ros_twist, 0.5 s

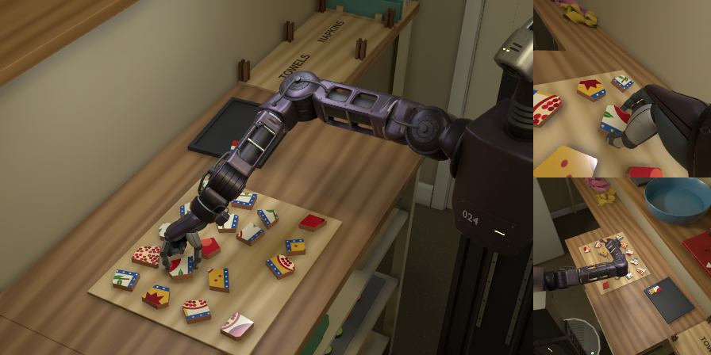R 472 -470 32, 20 21 -96, 71 -70 0, 27, tips 13 12 105, 13 67 105, 5 37 58, -8 34 52, -17 33 47. Base. Camera 1179 465 1138, -57 -56 -60, -70 71 1

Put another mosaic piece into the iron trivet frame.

twist: {linear: {x: -0.088, y: -0.067, z: 0.034}, angular: {x: 0.00, y: 0.00, z: -0.49}}
gripper: {position: 0.012}
thumb: {thumb_x: 0.000, thumb_y: 0.000, thumb_z: 0.000}
index: {index_x: 0.000, index_y: 0.000, index_z: 0.000}
middle: {middle_x: 0.000, middle_y: 0.000, middle_z: -0.006}
ring: {ring_x: 0.000, ring_y: 0.000, ring_z: -0.007}
little: {little_x: -0.001, little_y: 0.001, little_z: -0.004}
cmd_vel: {linear: {x: 0.000, y: 0.000}, angular: {z: 0.000}}
